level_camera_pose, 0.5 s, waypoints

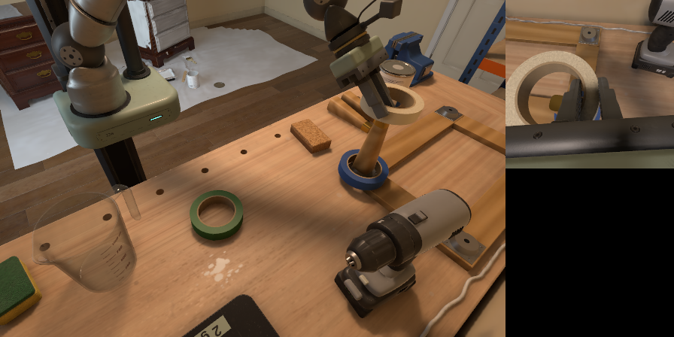R 252 293 453, 55 69 -48, -66 0 -75, 20. Camera 519, 2 71 70, 100 -3 0
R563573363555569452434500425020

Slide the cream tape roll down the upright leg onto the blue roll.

R563595363555568452434500425000
